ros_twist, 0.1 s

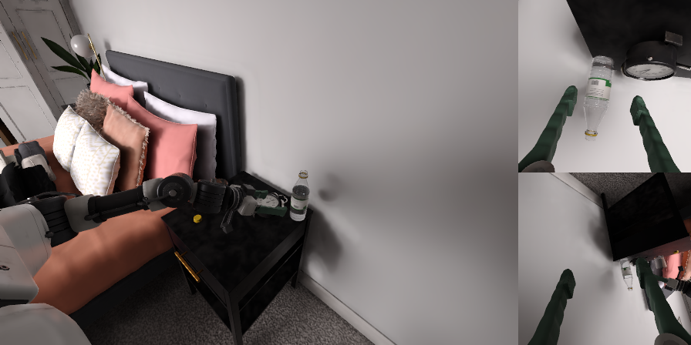R 501 -228 146, 56 60 -57, -72 70 3, 100. L 717 313 128, 79 -31 -53, 36 93 -2, 88. Camera 255 50 626, 67 46 -58, 57 -82 0

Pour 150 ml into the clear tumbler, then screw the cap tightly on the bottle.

right_twist: {linear: {x: 0.002, y: 0.108, z: -0.005}, angular: {x: 0.06, y: -0.14, z: 0.17}}
right_gripper: {position: 0.100}
left_twist: {linear: {x: 0.058, y: -0.053, z: -0.056}, angular: {x: -0.02, y: -0.07, z: -0.08}}
left_gripper: {position: 0.088}
